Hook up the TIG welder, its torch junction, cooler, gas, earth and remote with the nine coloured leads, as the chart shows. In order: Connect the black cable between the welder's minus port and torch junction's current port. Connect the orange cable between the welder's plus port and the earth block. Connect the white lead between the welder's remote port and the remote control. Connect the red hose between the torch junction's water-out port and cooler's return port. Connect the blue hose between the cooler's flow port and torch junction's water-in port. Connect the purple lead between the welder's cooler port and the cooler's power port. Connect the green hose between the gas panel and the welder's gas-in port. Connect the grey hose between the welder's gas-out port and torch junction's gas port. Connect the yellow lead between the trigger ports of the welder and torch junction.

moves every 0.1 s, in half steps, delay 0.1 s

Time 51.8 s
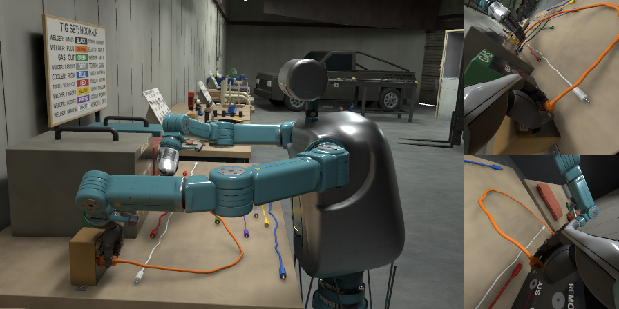C512 R450602568477597500502500400016t515529624i525560625m507560625e491571653 L429621498489599500498499400016t519469624i524438626m507438625e499570474

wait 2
L493500500
L499500502
L503500502
L503498502
L505498503
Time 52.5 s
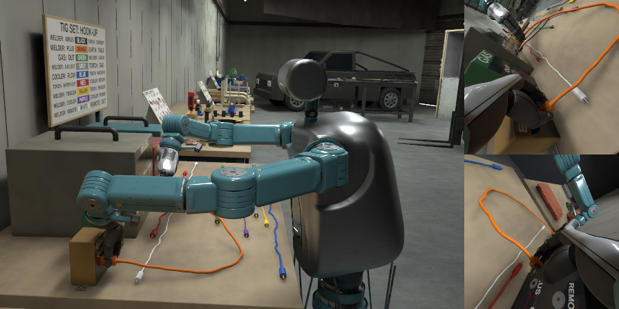C512 R450603568477597500502500400016t515529624i525560625m507560625e491571653 L429621498488599499499499400016t518469624i523438626m507438625e501570472

hold
hold
R497514501 L503500502t502474490i499514495m499512495
R493530500 L506496502t501491498i500505499m500504499
R487548498 L509486501t500501500i500499500m500499500
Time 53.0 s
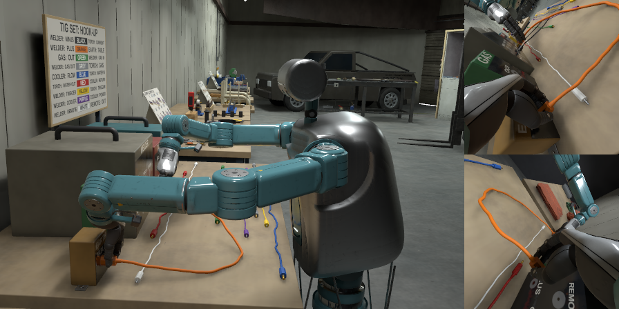C512 R449604568477597500502500400016t515529624i525560625m507560625e491572653 L429621498487599499499499400016t517469624i523439626m507438625e502570471

R483560496499498502500 L517472500t500501500i499498500m500499500
R482560498 L533454498t501501500i499498500m500498500
R480552498 L548444497t501502500i500497500m500497500e545472456
R480532498 L566442496t499507500i500492500m500492500
R481512499 L578444496t499507500i501492500m500492500
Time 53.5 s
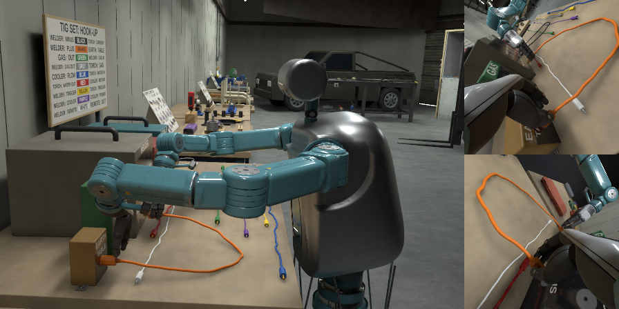C512 R445618567476597499503500400016t515529624i525560625m507560625e491580651 L436612498487599499499499400021t517472625i523436626m507435625e508567465

R483500500 L579454494m500495500
R486498500 L571464495t499502500
L553476497
R498500499 L534486499
L517494500
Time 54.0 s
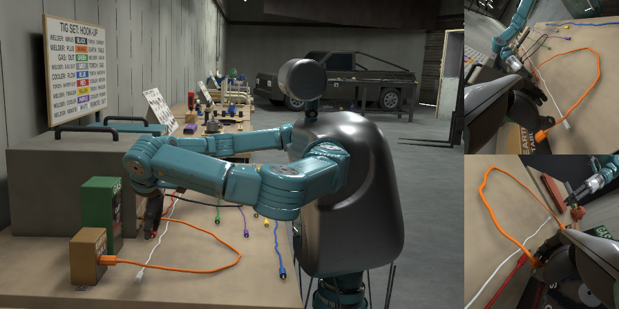C512 R441619567476597499503500400016t516529624i525560625m507560625e491580648 L454601497487599499499499400036t516479625i524428626m507428625e524564454

hold
hold
hold
Rt503533486i497486495m498485492
R497500501t504534485i497485495m498484492
R494500501
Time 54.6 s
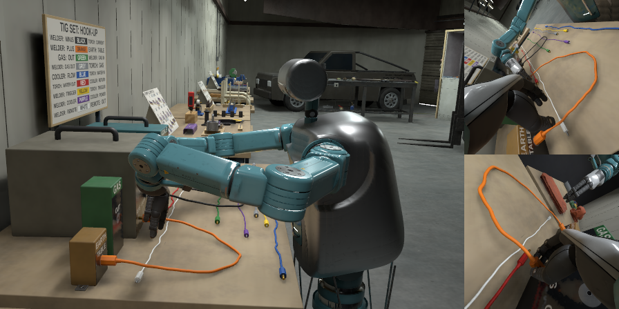C512 R441619567476597499503500400016t516529624i525560625m506560625e491580648 L457600497488599500499500400036t515479625i524428626m507428625e525564453

R491500503i496484494
R488500504
R485500504
R484500506
R484500506
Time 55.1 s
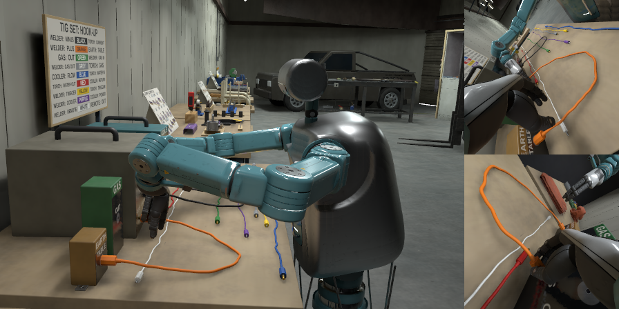C512 R439619567477597499503499400015t516530624i524561626m505560625e491580647 L457600497488599500499500400036t515479625i524428626m507428625e525564453

R481500506t502533485i497482493
R478502507
R475500507
R478500504t501532486i497481492m500483491
R482500502
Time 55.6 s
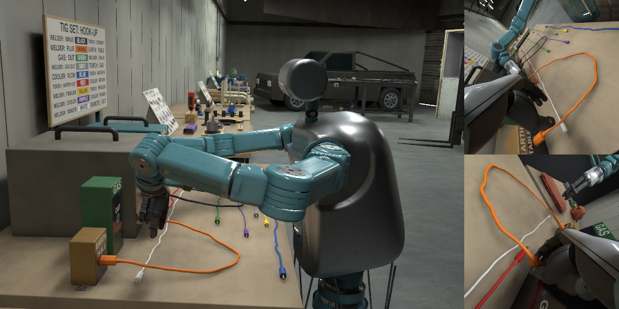C512 R437619567477597499504499400015t519531624i523561626m505561626e491580645 L457600497487599500499500400036t515479625i524428626m507428625e525564453

R484500501
hold
hold
R492500502
R499500502
R503500499
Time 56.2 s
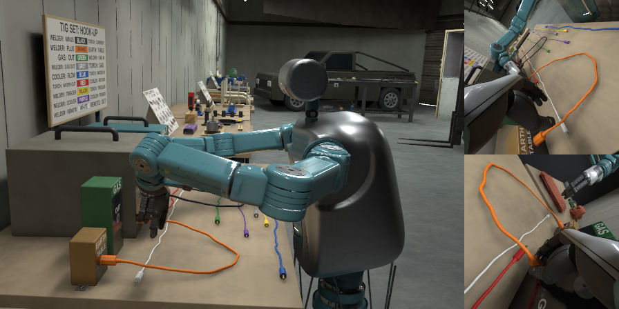C512 R437619567476597499503499400015t519530624i524561626m506560625e491580644 L457600497487599500499500400036t515479625i524428626m507428625e525564453

R506498499
R506498499
R506498499e499492504
hold
hold
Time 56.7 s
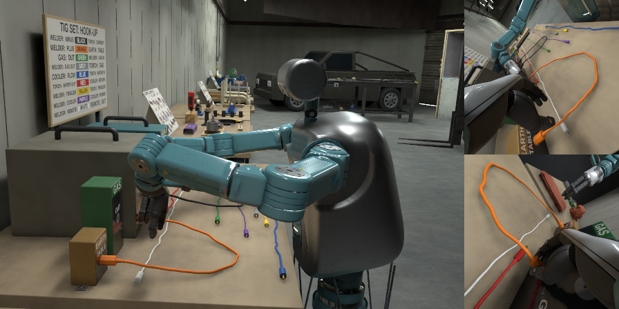C512 R437619567476597499502500400015t517530624i523561626m506560625e491579646 L456600497488599500499500400036t515479625i524428626m507428625e525564453

hold
R506500499t501517495i499491497m500491496 L503496502500494500500
R506496499t501500500i500499500m500499500 L504492505500488500500
R513484499t500499500i500501500m500501500 L507488507502480501500
R520468499t500499500i500502500m500501500 L508484510502472501500
